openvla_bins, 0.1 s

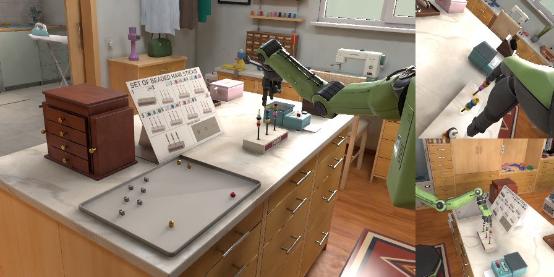R 234 -150 1426, -3 93 36, 41 -32 85, 66, tips 15 -10 124, 16 100 126, 7 43 74, -10 40 66. Base. Camera 551, 4 -93 -36

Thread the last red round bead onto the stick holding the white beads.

121 129 120 129 120 119 125 128 129 128 128 128 128 128 128 128 128 128 128 128 128 128
